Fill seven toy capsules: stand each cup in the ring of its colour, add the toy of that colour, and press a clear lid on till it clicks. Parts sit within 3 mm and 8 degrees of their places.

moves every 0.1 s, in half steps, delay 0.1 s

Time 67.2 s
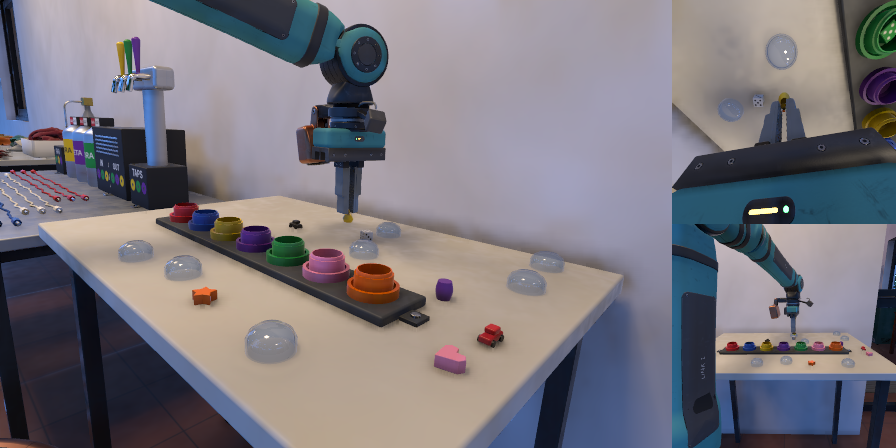C513 R501532414501600500419500442008

R426540496
R453546498
R478540497
R491530499
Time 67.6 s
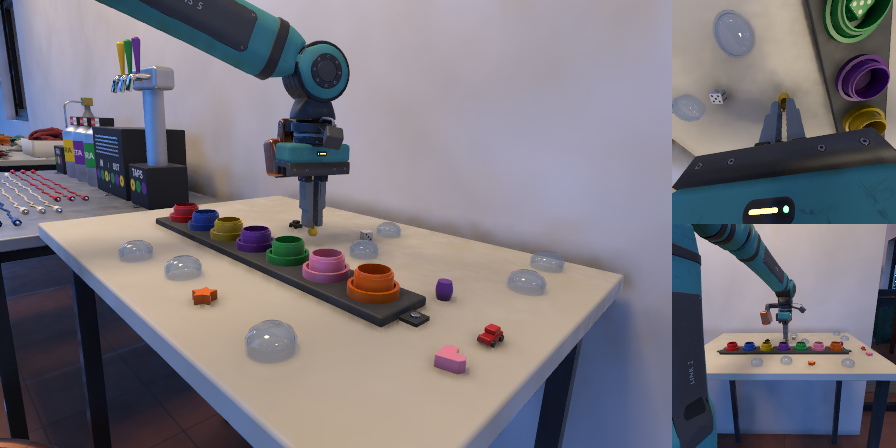C513 R491539413500600500419500442008

R496516499
hold
hold
R498500499500500500513
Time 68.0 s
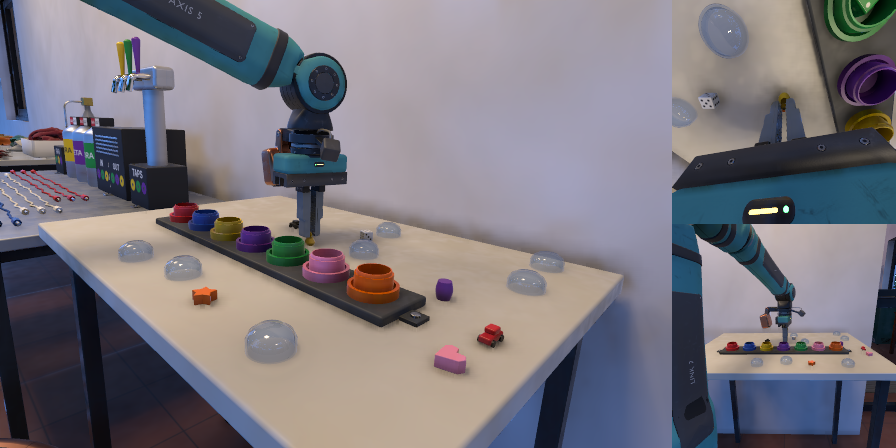C513 R491541413500600500419500442008

hold
hold
hold
R497494501
R497484501500502500500
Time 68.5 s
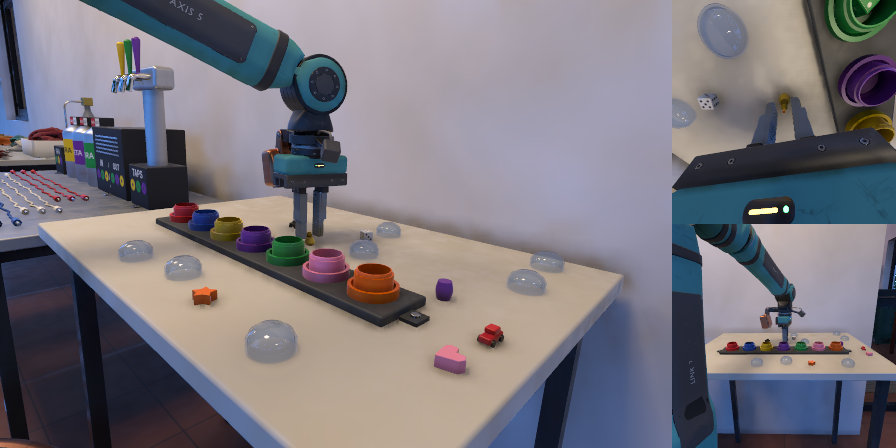C513 R491542413500600500419500442021

R497476501498504499521
R498472499492512494500
R498478499483520489500
R498482499478526486500
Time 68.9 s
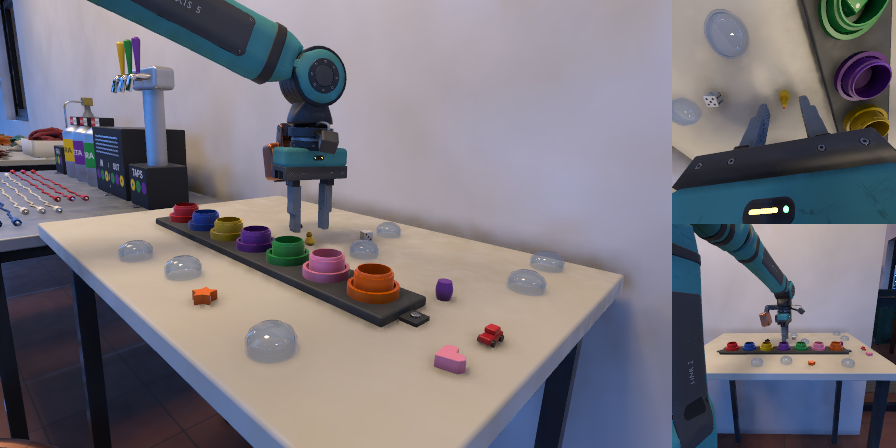C513 R491538413502600496415500447042

R498484499474528485500
R498482499474530485500
R498482499473532487500
R498482499472532488500
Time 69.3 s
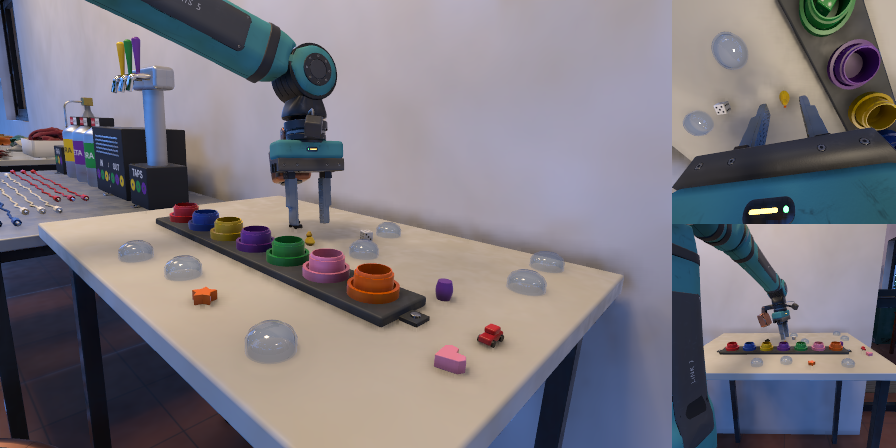C513 R491536413508598482408500460042

R497484498471532490500
R498484496469530492500
R497486493471530493500
R498490492473528494500
